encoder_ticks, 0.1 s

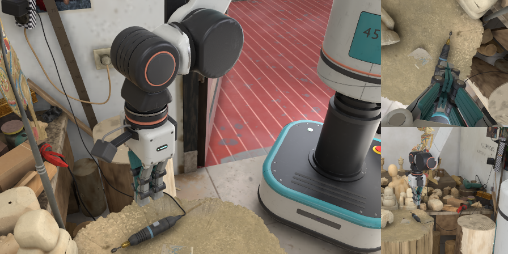R joints 22 77 143 0 86 3, 730 -286 116, 5 -3 -100, -42 -91 0, 0. Torso joints 57. Camera 1057 -23 575, -70 -38 -61, -48 88 0
2300,2926,3673,2045,3032,2079,0,57

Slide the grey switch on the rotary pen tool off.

2292,2940,3669,2044,3025,2117,0,57
